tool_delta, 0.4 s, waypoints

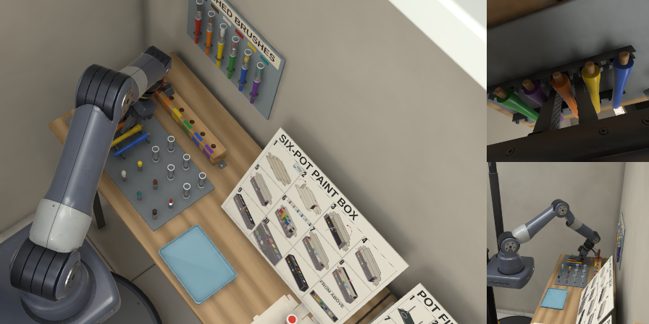R -160 1483 835, -39 87 -32, 64 0 -77, 22. Base. Camera 1509, 10 89 45, 99 -11 0

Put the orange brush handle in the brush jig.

R500500499500500500478 B500500500
